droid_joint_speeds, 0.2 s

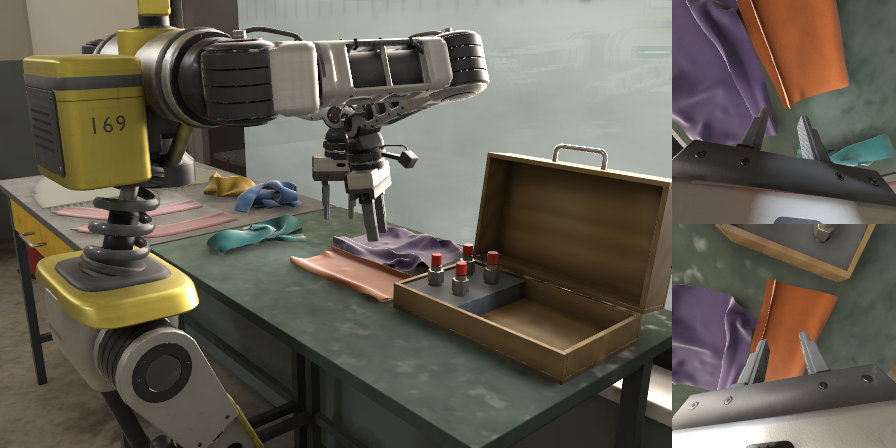R joints 93 16 -111 98 -96 75 -38, 420 -46 861, 9 -10 -99, -85 -52 -2, 43. L joints 83 31 -99 88 87 -78 -65, 469 129 850, -5 -2 -100, -85 53 3, 41. Torso joints 405. Base. Camera -343 -896 1207, 59 76 -28, 78 -62 -1

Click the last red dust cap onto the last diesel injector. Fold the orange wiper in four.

[0.04, -0.34, -0.04, 0.13, -0.15, 0.11, -0.04, 0.61, -0.03, 0.00, 0.02, 0.00, 0.02, -0.01, -0.49, 0.59, 0.000, 0.000, 0.000, 0.00]
